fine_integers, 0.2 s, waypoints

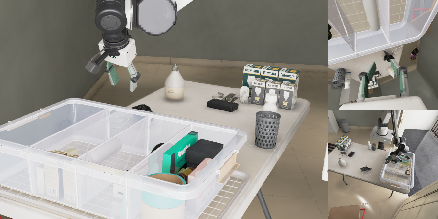R 684 228 204, 18 -54 -83, 98 4 18, 44. Base. Camera 57 1287 538, 41 -86 -31, -90 -44 3
68371,22840,20423,18396,18106,-3556,4421,0,0,0

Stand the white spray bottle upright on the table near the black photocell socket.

67797,28921,19263,18473,17779,-3528,4424,-1,-45,-1
